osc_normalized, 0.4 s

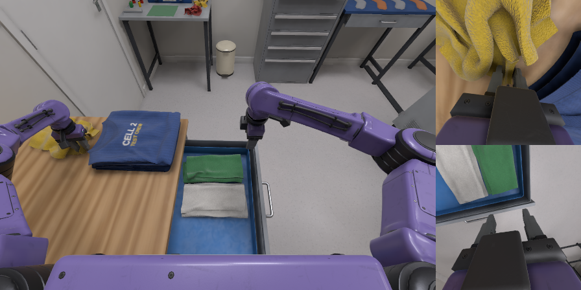R 507 -119 955, 11 0 -99, 99 -3 11, 60. L 546 596 835, -3 12 -99, 24 -96 -13, 27. Base. Head 0 56. Camera 120 -1 1482, 56 0 -83, 0 -100 0

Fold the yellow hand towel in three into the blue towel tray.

[0.000, 0.000, 0.000, 0.000, 0.000, 0.000, -0.27, -0.011, 0.032, 0.000, 0.023, -0.001, 0.000, 0.69, 0.000, 0.000, 0.000, 0.000, 0.000]
